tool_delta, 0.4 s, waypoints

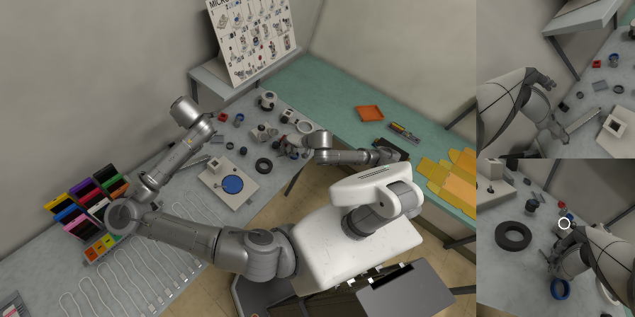R 299 946 671, -3 100 1, -69 -3 73, 4, tips 17 39 134, 26 58 135, 6 61 135, -11 44 64. L -140 714 600, 0 100 0, 37 0 -93, 104, tips 9 10 133, 26 -112 135, 7 -113 135, -11 -43 71. Base. Camera 995, 6 83 55, 100 -7 0

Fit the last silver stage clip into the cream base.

R533515491511506470496t501510497i499496498m500493497r500502497 L500500500500500500500t500500500i500500500r500500500
